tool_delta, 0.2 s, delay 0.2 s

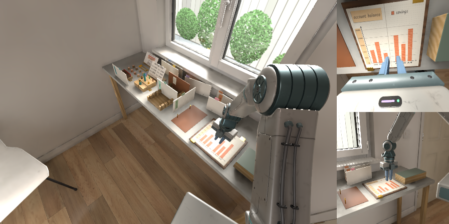R 266 703 436, -2 100 3, 66 4 -75, 19. Base. Camera 1540, 0 74 67, 100 0 0

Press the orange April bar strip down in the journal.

R470498436497500500500 B500500500
